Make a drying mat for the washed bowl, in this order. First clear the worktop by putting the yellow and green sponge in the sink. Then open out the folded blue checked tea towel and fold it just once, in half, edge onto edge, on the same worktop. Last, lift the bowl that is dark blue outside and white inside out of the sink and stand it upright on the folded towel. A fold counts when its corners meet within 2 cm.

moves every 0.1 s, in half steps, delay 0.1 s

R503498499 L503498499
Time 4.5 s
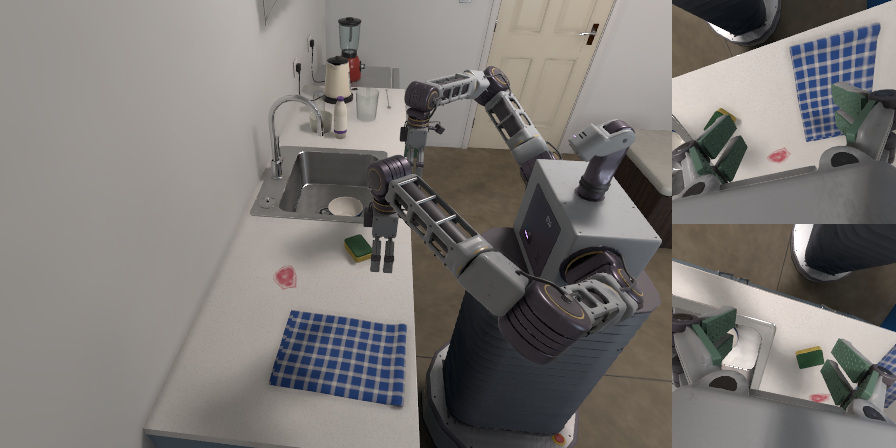C539 R559669528500600500490500401112e631630597 L527673433500600500490500400112e584633351

R497502493500504500500
R487510487500512500496
R471520475500522500500
R458532462500532500496
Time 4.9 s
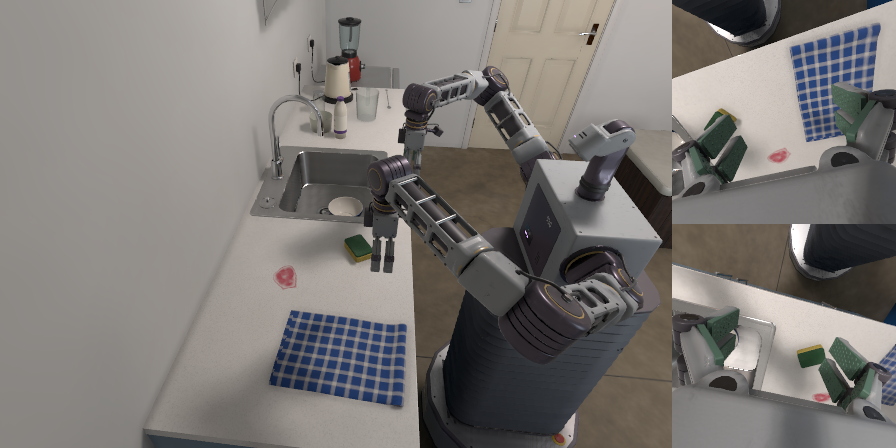C539 R554673525500600500479500402106e628629595 L527673433500600500490500400112e584633351

R443544451500540500500
R433552445500548500496e436480444
R429558440501554503500
R426558438501556503497
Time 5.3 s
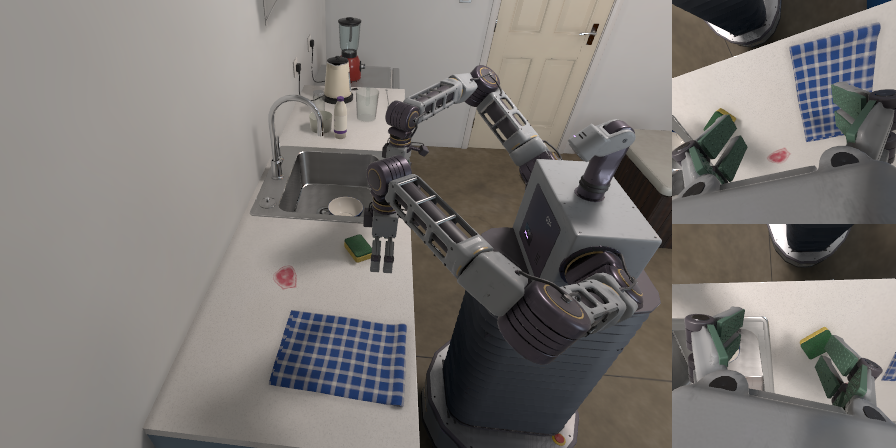C539 R540684513500600500446501416098e615625584 L527674433500600500490500400112e584633351

R426558438499554502500
R425558439499554502497
R431556444501552503500e434506424
R440548449501546503500e442510429
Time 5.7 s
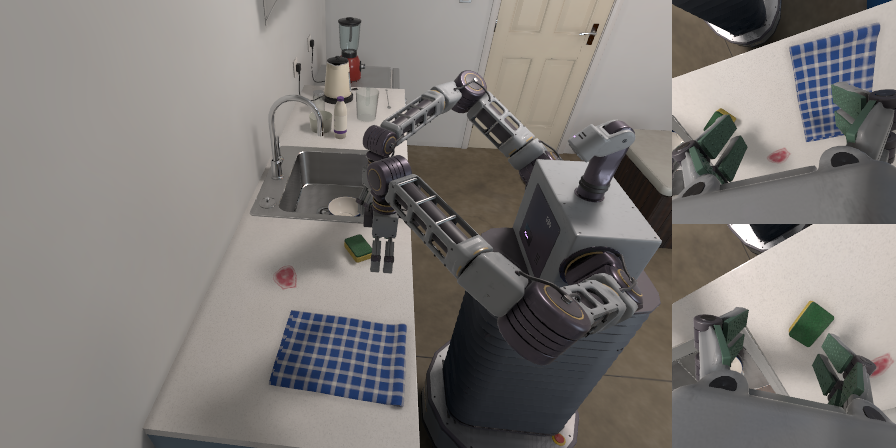C539 R524697501501600501419501442093e601626570 L527673433500600500490500400112e584633351

R454536460499536502500e456512445
R467524473499524502500
R482512487498514503500
L503496502
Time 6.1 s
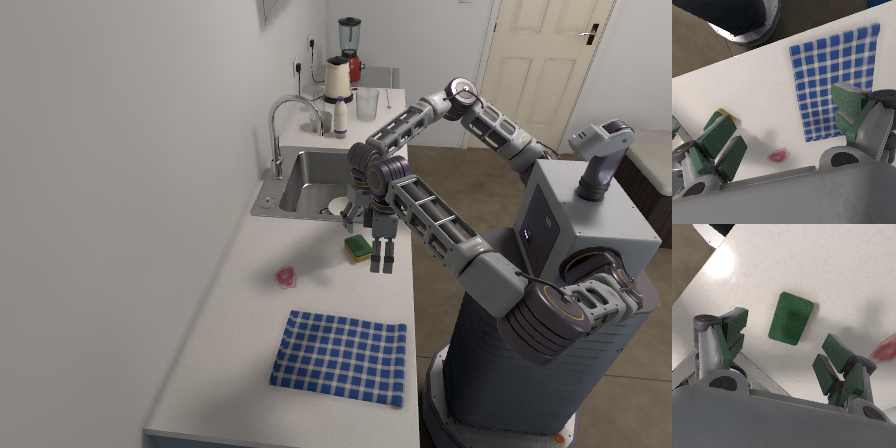C539 R518702496501600500411501455093e594627561 L527674432500600501490501400112e585633351

R502498501
hold
R502498501500500500500
hold
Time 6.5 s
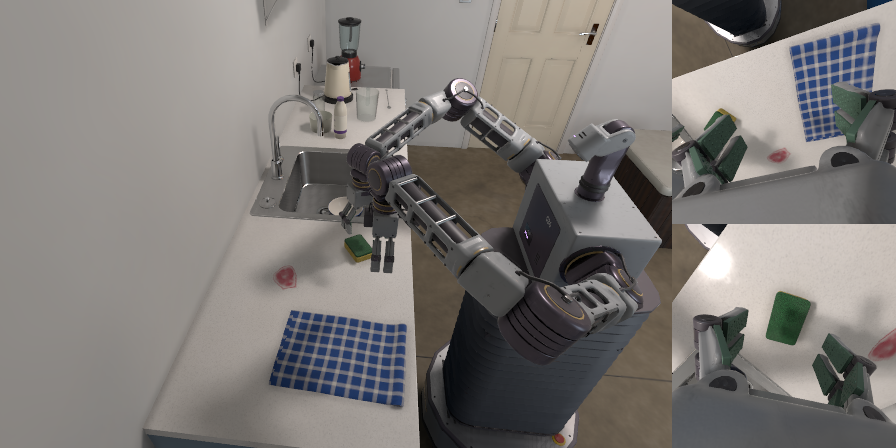C539 R518702496500600500411500455093e594628561 L527673432500600501490501400112e584633351

R502500501
R500512500
R500530500
R497554501
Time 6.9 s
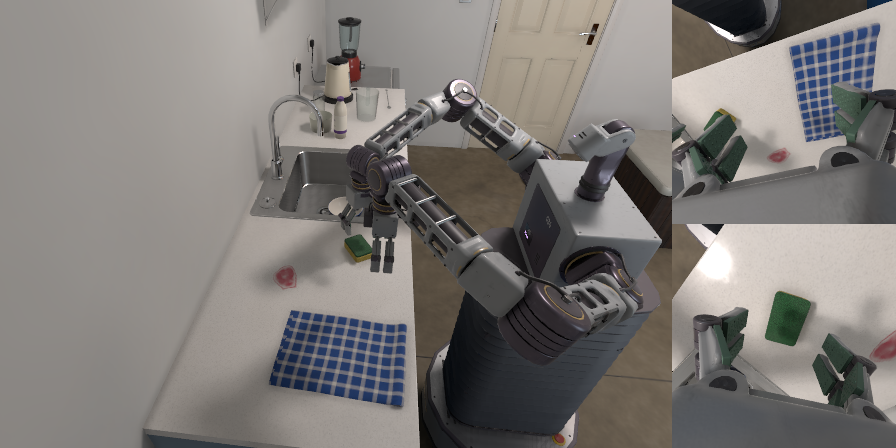C539 R517706496500600500410500455093e593629561 L527673432500600501490501400112e584633351

R497568501
R496576500502500501500
R496572500e479528485
R497556501
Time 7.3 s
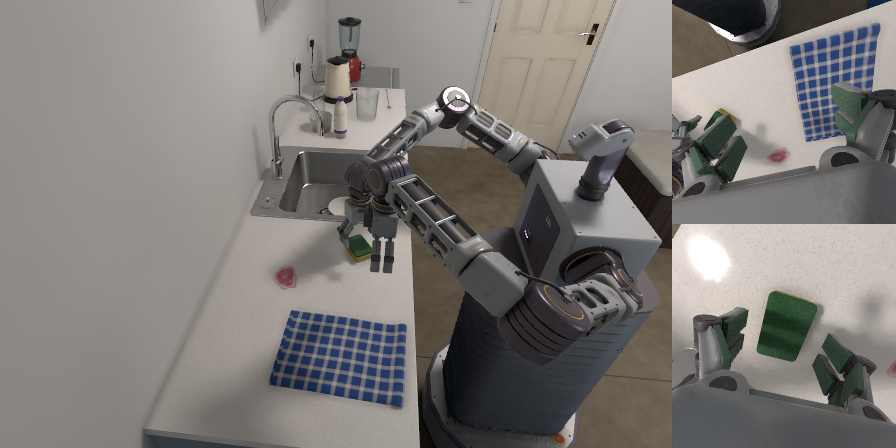C539 R516720496500600501410500455093e590635560 L527673433500600501490501400112e584633351

R500536500
R502516501
hold
hold
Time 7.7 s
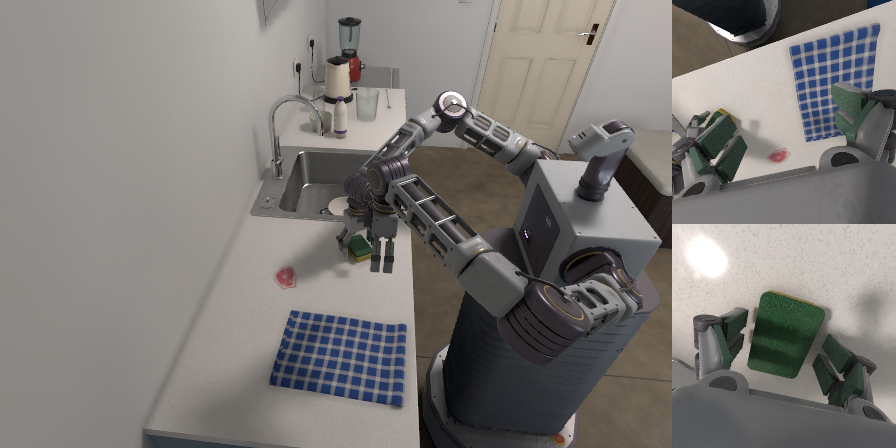C539 R516726496500600501410500455093e588637559 L527673432500600501490501400112e585633351

hold
hold
hold
R504494500
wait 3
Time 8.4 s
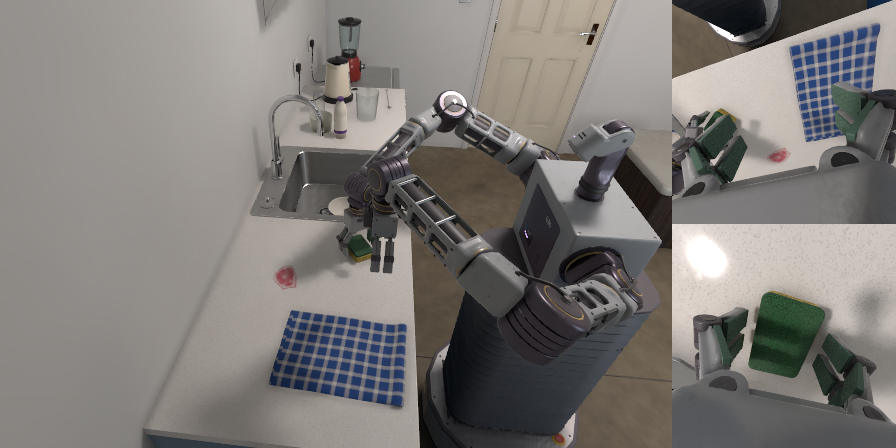C539 R516725496500600501410500455093e589636560 L527673432500600501490501400112e584633351

R502498501500502500460
R502498501500502500460
R502496501500500500460
R503496502500498500471
hold
